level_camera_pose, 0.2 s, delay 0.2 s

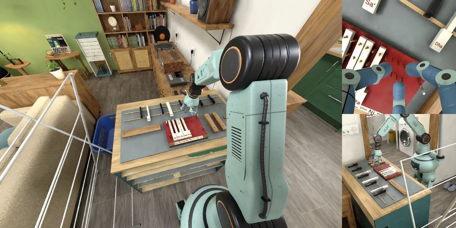R 118 571 528, -7 99 10, 97 4 25, 24, tips 0 -20 147, 17 10 147, -17 10 146. Base. Head -14 49. Camera 687, 0 75 66, 100 0 0
R529643382493599510597504525024t500500500i500500500m500500500 B500500500 E500500

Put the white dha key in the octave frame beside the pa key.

R535643408498600503597501526024
